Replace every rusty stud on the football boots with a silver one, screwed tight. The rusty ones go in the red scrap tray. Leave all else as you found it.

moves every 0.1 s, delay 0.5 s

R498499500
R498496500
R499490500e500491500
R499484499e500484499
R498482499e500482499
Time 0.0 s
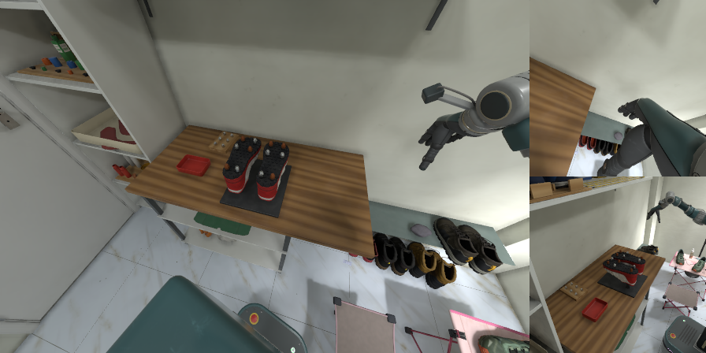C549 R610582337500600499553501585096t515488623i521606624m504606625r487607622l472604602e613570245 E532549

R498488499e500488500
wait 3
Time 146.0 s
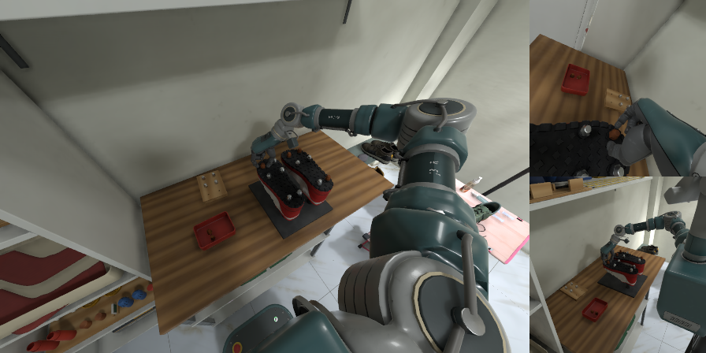C549 R500624369500600500400500498014t515526624i515567625m506543574r490540566l479539560e583552321 E470549

R500499499500498500500t500503501i500499500
R500499499500495500500t500503500i500500499
R500499498500490500500t500505500
R499499498500482500500t500501499i500496499
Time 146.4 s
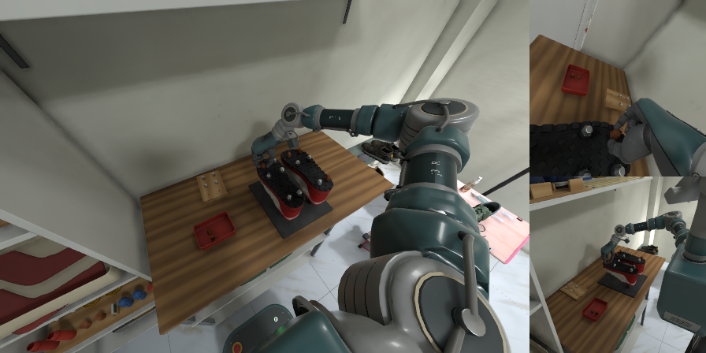C549 R501624368500600500400500499008t515530624i515563626m506543574r490540566l479539560e584552321 E470549

R499499498500473500500t501506498i502489498m500500499r500500499l500500499
R498499499500461500500t501512496i503483495m500500497r500500497l500500497
R499499498500451500500t501516494i503481493m500500497e457503522
R499499498500445500500t501516495m500500497r500500497l501500497
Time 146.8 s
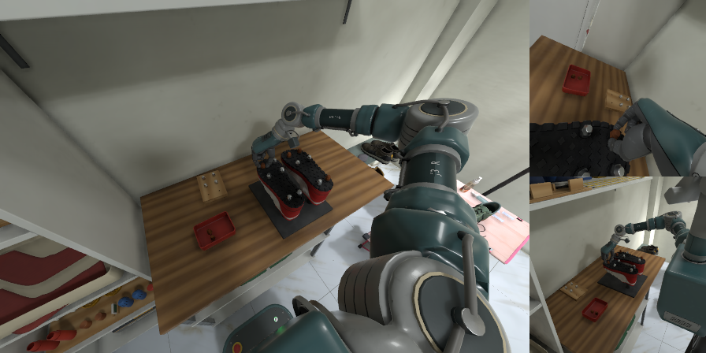C549 R501623368500600499400500496005t515533625i515562626m506543574r490540566l479539560e583553321 E470549

R499499498500444500500i503483494m500500497r500500497
R499499498500444500500m500500497l501501498
R499499498500444500500m500500497r500500497l500500498
R499499498500443499500
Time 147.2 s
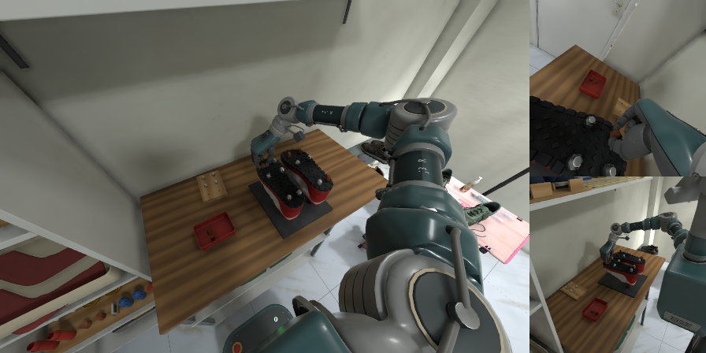C549 R500623368500600500408500461004t515534624i516561626m506544573r490540565l479539558e576554325 E470549

R499499498501443499500m500500497r500501497l500500498
R499498498501444499500e469492503
R500498498501444500500t500517494i502484494m500500497r500501498l500501498
R500499498500444499500
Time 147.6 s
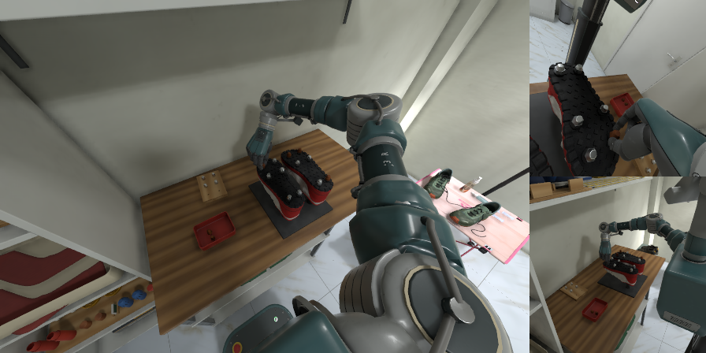C549 R500624368500600500460500408004t515533624i516559625m506544569r490540561l479540555e557555333 E470549

R500499498500443499500m500501498r500501499l500501499
R500499498501443499500
R500499497501443500500e509483498
R500499497501444500500m500500499r499501499l500501499
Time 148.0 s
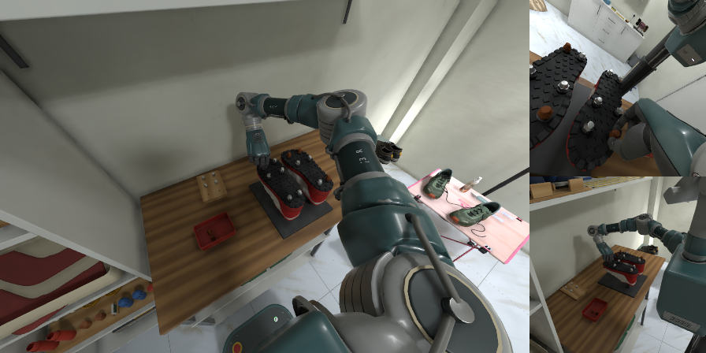C549 R501624368499600500537500407004t516533624i516559626m506544566r490541558l479540553e543554335 E470549

R501499498500444500500
R501499498500443500500
R501499498500443500500
R501499498500443500500
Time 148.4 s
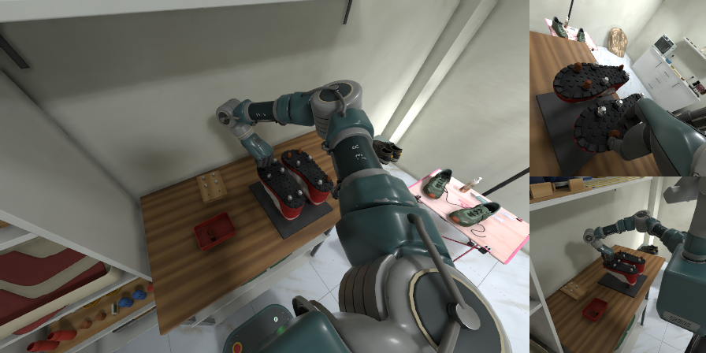C549 R501624368500600499592500460004t516533624i516559625m506545563r490542557l478541551e541550335 E470549

R501500498500443501500e549501487
R501500498500443501500
R501500498500444501500e555514480
R501500498500444501500
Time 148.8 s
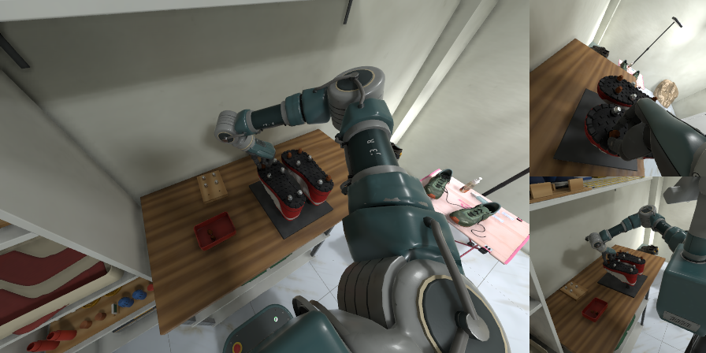C549 R501624368500600499593500536004t516533624i516559625m506545563r490542556l478542551e549544334 E470549

R501500498500447501500
R501499498501464501500t498516494i503484494r500501500
hold
hold
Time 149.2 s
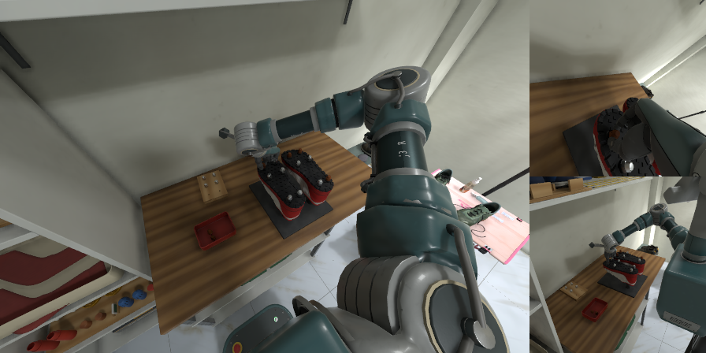C549 R501624368500600499541501591004t517533624i516559625m506545562r490542556l478542551e566543329 E470549

hold
R501500498t499508498i501491498
R501500498500502501500t501500500i499500500
R501500498500505501500t500499500i500501500
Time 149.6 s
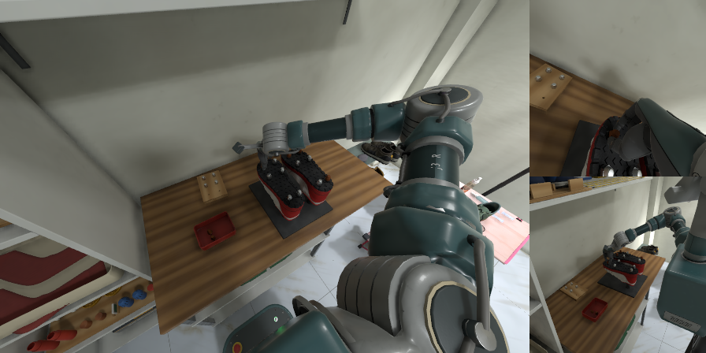C549 R501623368501600500475500597004t517534624i516560626m506545562r490543556l478542551e582547321 E470549

R500500498500510501500t500499500i500501500
R499500498500527501500t499498500i500502500
R498499498500545500500t500497500i500502500
R497498497501556500500t499494500i500506499m500499504r500498503l500498503
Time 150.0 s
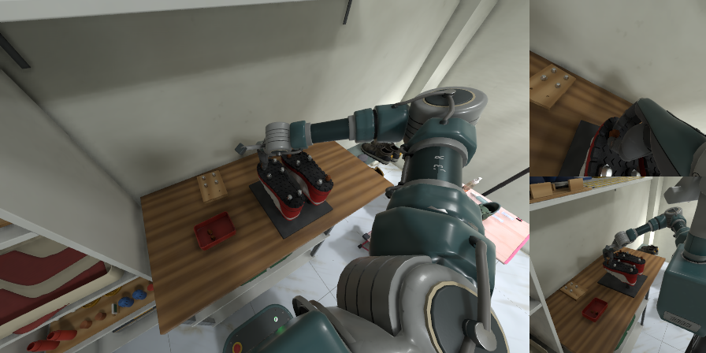C549 R501623368501600500472500596004t517533624i516560626m506545562r490543556l478542551e583548321 E470549

R497498498501559500500t498496500i499505499r500499503
R499499497501560500500i499503500m500499508r500498506l501498506e450501518
R499499497500560499500m500500505r500499504l501500504
R499498498500560499500m500501504r500500502l501500502
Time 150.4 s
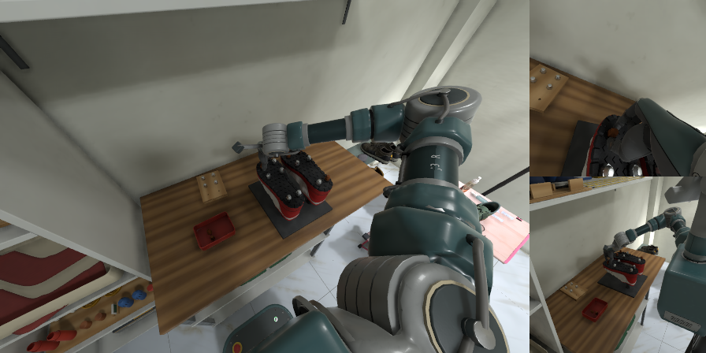C549 R501624368500600500490500599007t518531624i516562626m506545562r490543556l478542551e579548323 E470549

R498499498500560500500m500500502r500500502l500500502e460503508
R498500498500559500500m500500502r500500502e464498505
R498498498500559500500m500500502r500500502e470498503
R499499499500559500500m500500502r500500502l501500501
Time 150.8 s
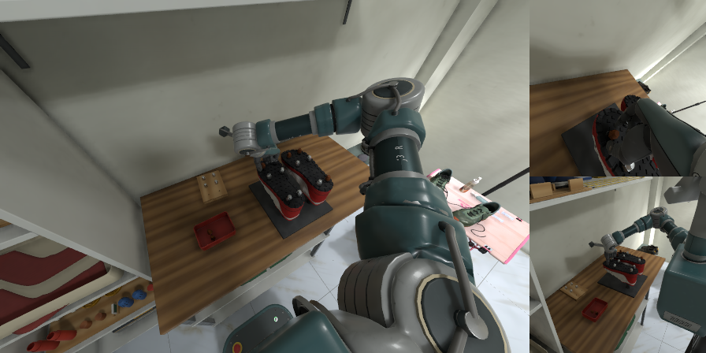C549 R501623368499600500564500577014t516527624i515568625m506543567r490541560l478540554e561547331 E470549

R499499499500559500500m500500502l501500501
R500500499500558500500
R500499499500558500500r500499501
R500499499500558500500
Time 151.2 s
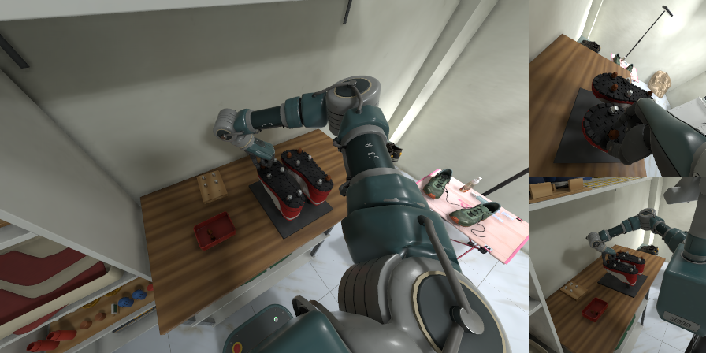C549 R501624368500600500600500505015t515526624i515568626m506543572r490541563l478540558e545548335 E470549

R500499499500559500500
R500500499501559500500
R501500499501559500500
R501500498501558500500
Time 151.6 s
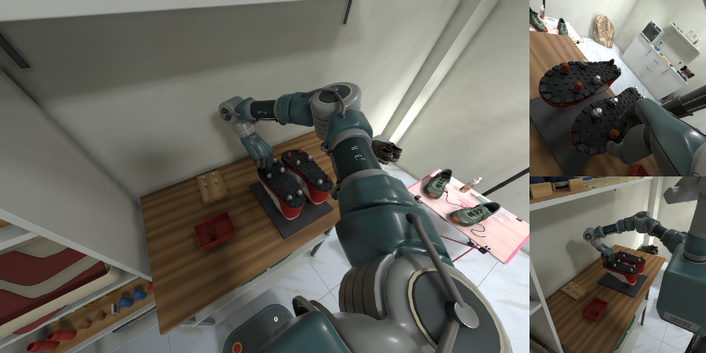C549 R500623368500600500571500430014t515526624i515568626m506543574r490541565l479539559e540552335 E470549

R501499498500555501500e549498487
R500499498500536501500
R499499498501515501500
hold
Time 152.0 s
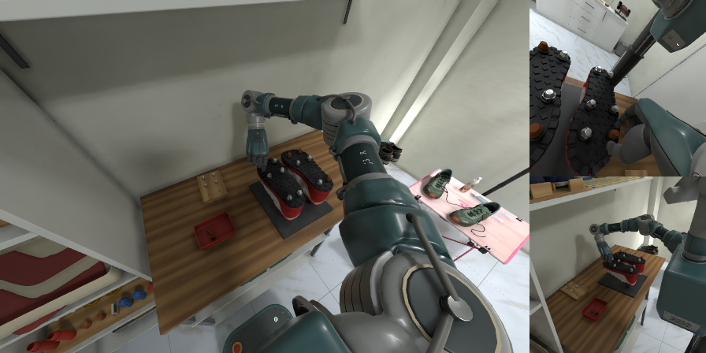C549 R500623368501600500497500400014t515526624i515568626m506543574r490540566l479540559e548557335 E470549

hold
R500499499500500500500
hold
hold
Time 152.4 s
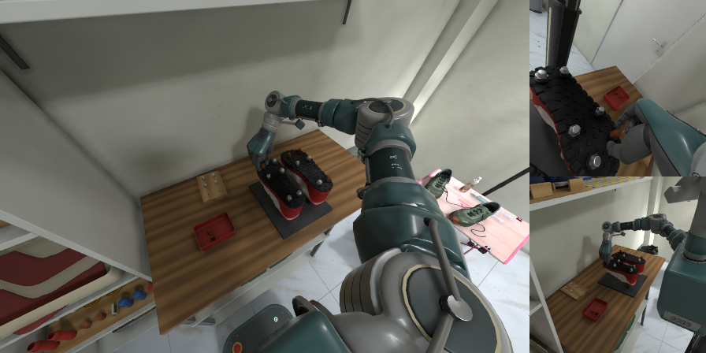C549 R500624368500600499432499426014t515526624i515568626m506543574r490540566l479540559e565557330 E470549

R500499498500506500500t499505500i500493500
R501500498500512500500
R502499499501513500500t500505500i501493500
R501499499501509500500t500504500i501493500
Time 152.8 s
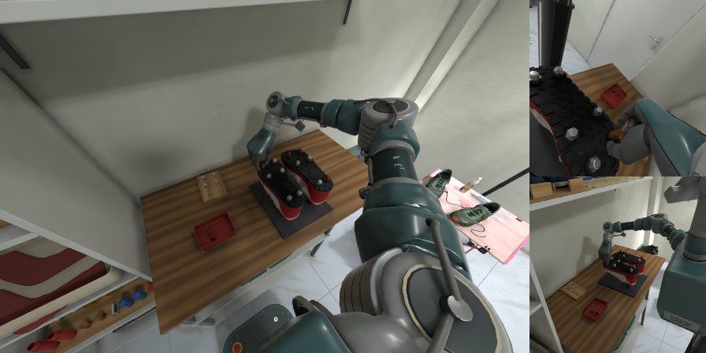C549 R500624368500600500431500428014t515526624i515568626m506543574r490540566l479540559e566556330 E470549

R500499499500503500500t500504500i500498499
R500500499500499500500t500505500
R500500499500495500500t501505498i502489497
R499499498500490500500t501510496i503483495m500500497r500500497l500500498
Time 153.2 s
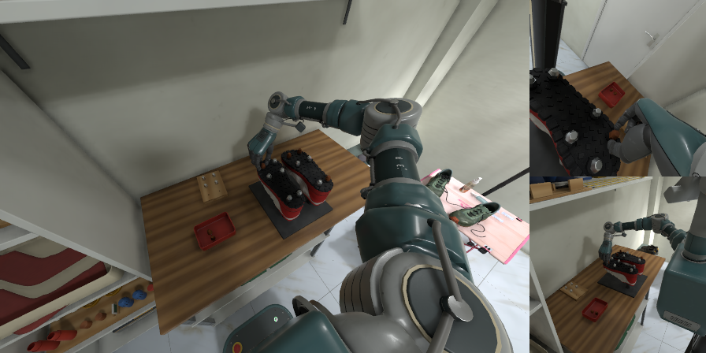C549 R500624368500600499425499434008t515530624i515563626m506544574r490540566l479540559e568556329 E470549

R499499498500482500500t502515494i504478492
R500499499500473500500i503480493m500500497r500500497l501500497
R500499499501460500500t501516495m500500497r500500497
R500499499501449500500m500500497r500500497l501501498
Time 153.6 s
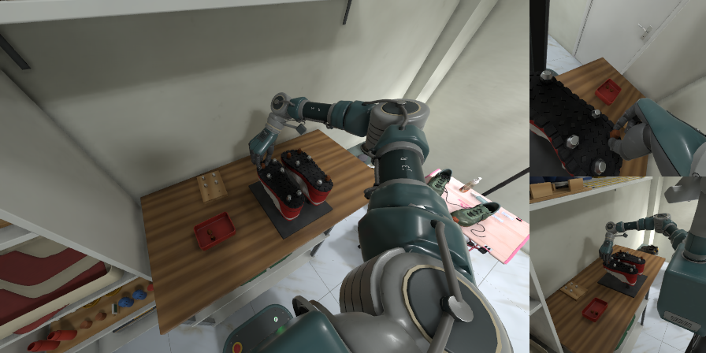C549 R501624368500600500421500439005t515533625i515562626m506544574r490540566l479540559e570556328 E470549

R500499498500443499500m500500497r500500497l500500498
R499499498500442499500
R499498498500442499500m500500497r500501497l500500498
R500498498500442500500
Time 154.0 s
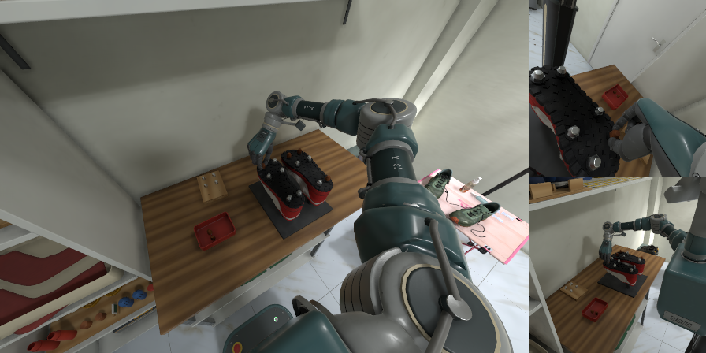C549 R501624368500600499437499422003t515533624i517559626m506544571r490540563l479540557e564557331 E470549

R500498498501441499500m500500497r500501498l500501498e478478501
R500498498501441499500
R500498498501441499500m500501498r500501499
R500499498500442500500
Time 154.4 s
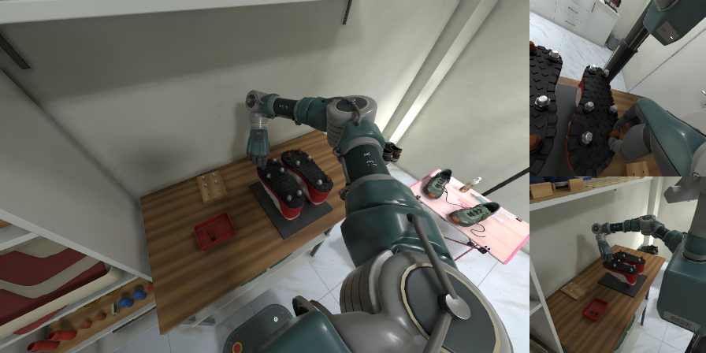C549 R501624368500600500507500400004t515533624i516559626m507544568r490540560l479540554e548557335 E470549

R500499499500442500500m500501498r499501499l500501499e513483497
R501498498500442500500
R501498498500442499500
R501498498500442500500r500502499
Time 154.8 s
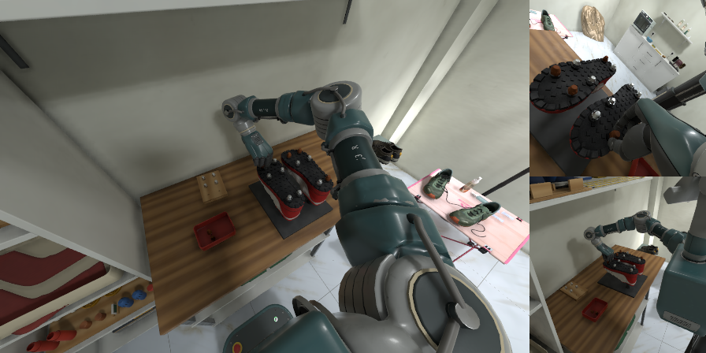C549 R501623368500600500577500436004t515533624i516559626m507544565r490541557l478541552e540550335 E470549

R501498498500441500500
R501498498500443500500e548501488
R501497498500453500500
R500496498500465501500e536512489
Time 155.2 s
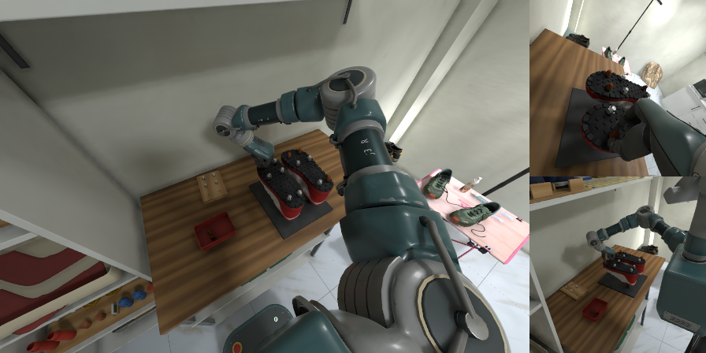C549 R501623368500600500599500512005t516532624i516558626m507545563r490542556l478542551e545544334 E470549

R498491498500480501500e525511492
R499488498
R499486499
R499487499
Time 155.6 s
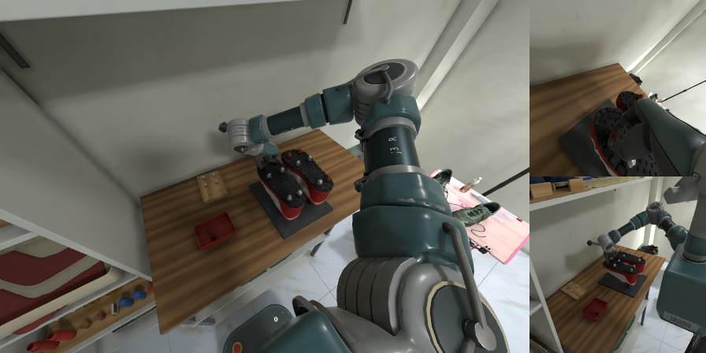C549 R501623368500600500567500574005t516532625i516558626m507545562r490543556l478542551e560541331 E470549

R500492498
hold
hold
hold
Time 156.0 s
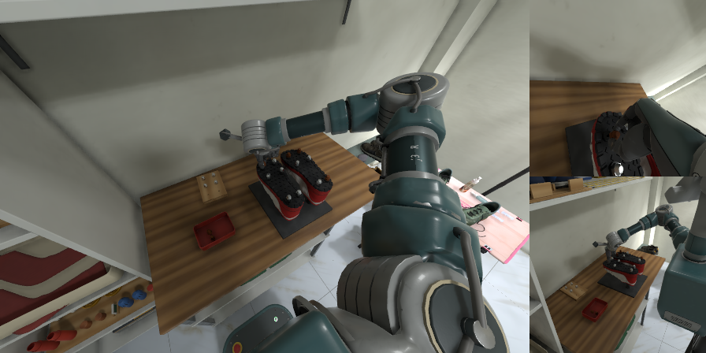C549 R501620368500600500531500595005t515532624i516558626m507545562r490543556l478542551e570544328 E470549

hold
hold
R499499499
hold
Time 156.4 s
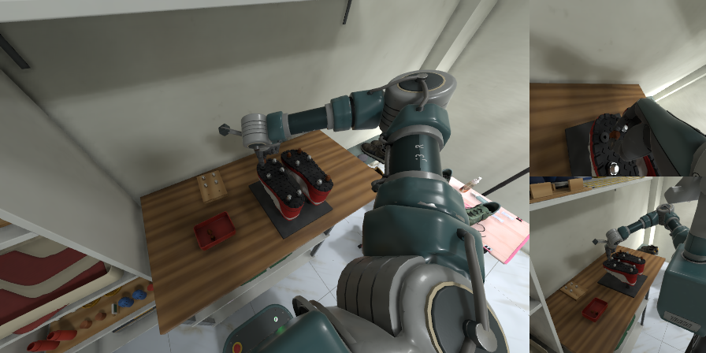C549 R501617368500600500531500595005t515532624i516558626m507545562r490543556l478542551e571543327 E470549

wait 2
R494494494501503500500
R487491489501506500500
R474492480500509500500
R465498474500511500500
R460506469500512500500
R460514468500512500500
R462523469500512500500
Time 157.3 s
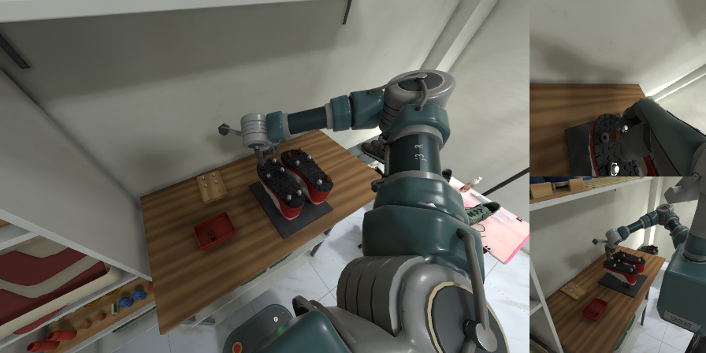C549 R500616368500600500532500595005t515532624i516558626m507545562r490543556l478542551e570543327 E470549

R463529471500512500500e446516507
R465533473500513500500e445519503
R466535474500513500500t502518494i503483494
R467536474500512500500
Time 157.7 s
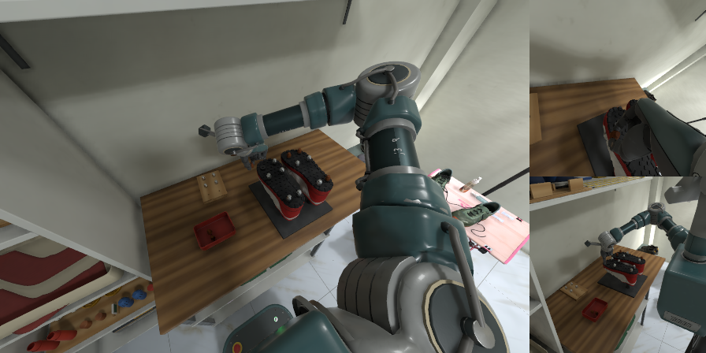C549 R488615359500600500545500589005t515532624i516558626m507545562r490543556l478542551e555542332 E470549

R467535474500512500500
R467535473500512500500
R467535474500512501500
R468535474500512501500
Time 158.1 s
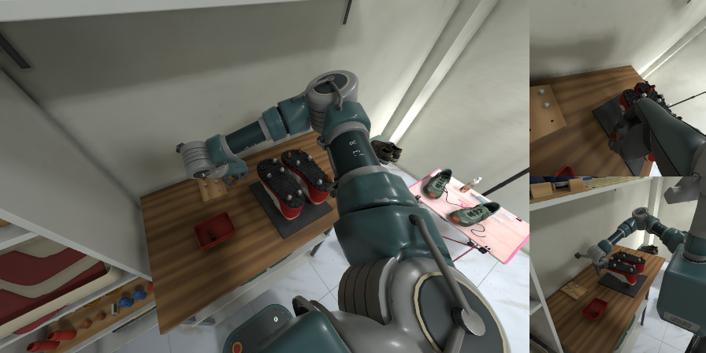C549 R473626347500600500560500580005t515532624i516558626m507545562r490543556l478542551e533547335 E470549

R470533476500512500500
R476526480500510500500
R482518485500508501500
R491509492
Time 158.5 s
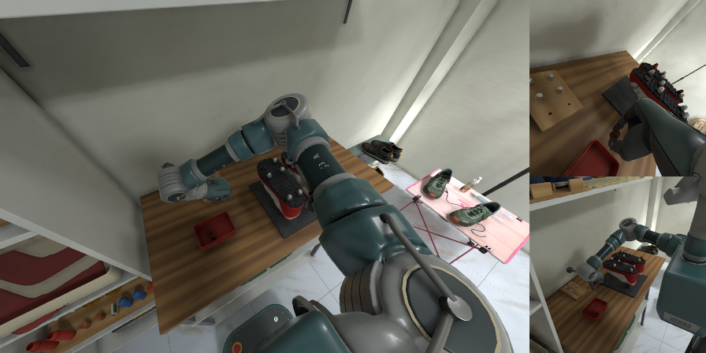C549 R460640337500600500573500568004t515533624i516559626m507545562r490543556l478542551e514558333 E470549

R497504496500502500500
hold
hold
hold
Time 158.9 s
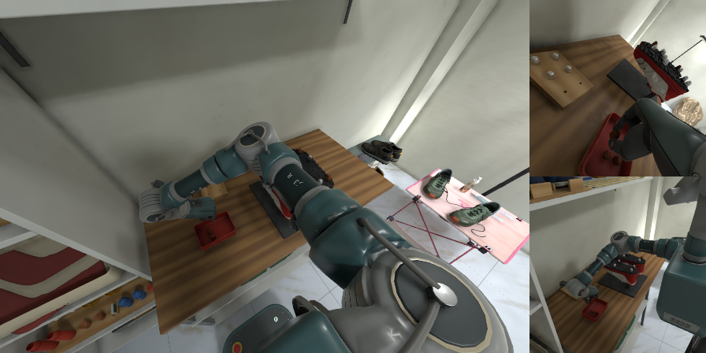C549 R448653328501600500583500555004t515533624i516559626m507545562r490543556l478542551e499570326 E470549

hold
R500507499
R501516498
R501520497
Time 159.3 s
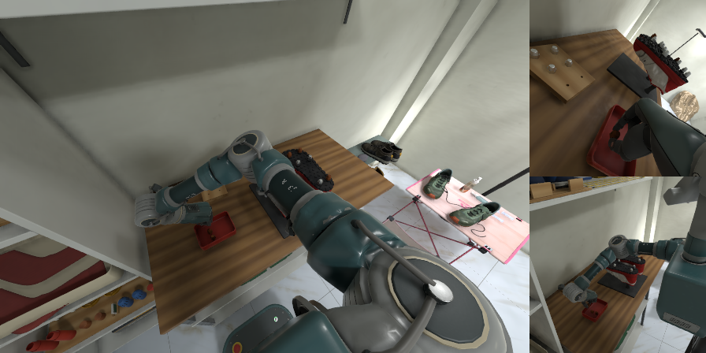C549 R446656327500600500586500551004t515533624i516559626m507545562r490543556l478542551e496573324 E470549

R501516497
R500511498t504518494
R500508499
R500505499
hold
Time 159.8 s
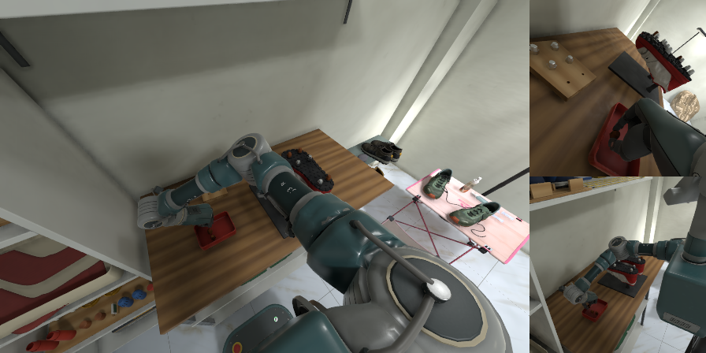C549 R446660326500600500586500551004t515533624i516559626m507545562r490543556l478542551e496575324 E470549

hold
hold
R500499499501499500500t501509497i501491497
R500498499501498500500t499500500i500499500
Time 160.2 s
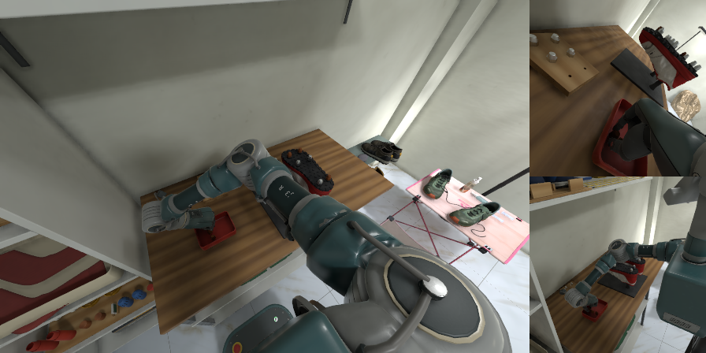C549 R446665326500600500586500551004t516533624i516559626m507545562r490543556l478542551e495578322 E470549

R500498499500497500500t500499500i500501500
R500496499t500499500i500501500
R500490499500499500500t501498500i500502500
R500482500t501498500i500503500
R500473505t500493500i499509499m500499504r500498504l500499503
